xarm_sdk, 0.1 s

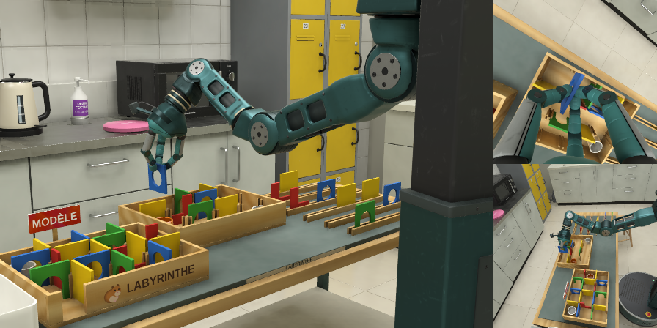R 657 260 167, 30 12 -94, 30 -95 -3, 2, tips 0 -13 153, 6 3 151, -6 4 151. Base. Camera -803 723 486, 88 -42 -20, -43 -90 0
arm.set_servo_cartesian([656.7, 259.5, 167.3, -178.2, -19.1, 16.9])
arm.set_gripper_position(9)
arm.move_thumb(0.0, -13.5, 152.9)
arm.move_index(6.0, 3.4, 150.9)
arm.move_middle(-6.1, 3.5, 151.2)
base.move(0.0, 0.0, 0.0)

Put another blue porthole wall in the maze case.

arm.set_servo_cartesian([657.3, 259.1, 164.2, -177.6, -19.2, 16.6])
arm.set_gripper_position(21)
arm.move_thumb(0.0, 4.4, 142.9)
arm.move_index(-11.9, -6.5, 138.1)
arm.move_middle(11.6, -6.3, 138.6)
